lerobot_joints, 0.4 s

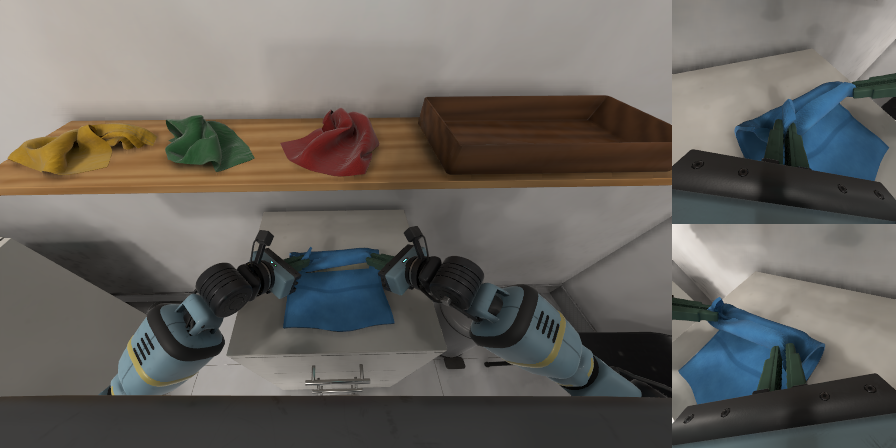R joints 45 39 -43 120 -147 49 12, 495 -94 833, 59 57 -57, 69 -72 -1, 8. L joints 35 26 -32 122 27 -58 4, 491 84 831, 63 -53 -57, -64 -77 1, 5. Torso joints 418. Base. Head 0 49. Camera 186 0 1323, 66 0 -75, 0 -100 0
{"right_j1.pos": 45.4, "right_j2.pos": 38.5, "right_j3.pos": -43.2, "right_j4.pos": 120.1, "right_j5.pos": -146.5, "right_j6.pos": 49.4, "right_j7.pos": 11.8, "right_grip.pos": 7, "left_j1.pos": 35.3, "left_j2.pos": 26.4, "left_j3.pos": -31.8, "left_j4.pos": 121.5, "left_j5.pos": 27.0, "left_j6.pos": -57.8, "left_j7.pos": 4.2, "left_grip.pos": 4, "t1.pos": 418.2, "forward.pos": 0.0, "left.pos": 0.0, "turn_left.pos": 0.0, "pan.pos": 0.1, "tilt.pos": 48.8}

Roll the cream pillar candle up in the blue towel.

{"right_j1.pos": 46.3, "right_j2.pos": 38.3, "right_j3.pos": -45.7, "right_j4.pos": 118.6, "right_j5.pos": -146.8, "right_j6.pos": 51.8, "right_j7.pos": 12.5, "right_grip.pos": 7, "left_j1.pos": 35.5, "left_j2.pos": 26.3, "left_j3.pos": -33.3, "left_j4.pos": 119.9, "left_j5.pos": 26.3, "left_j6.pos": -60.3, "left_j7.pos": 4.1, "left_grip.pos": 0, "t1.pos": 417.9, "forward.pos": 0.0, "left.pos": 0.0, "turn_left.pos": 0.0, "pan.pos": 0.1, "tilt.pos": 48.7}
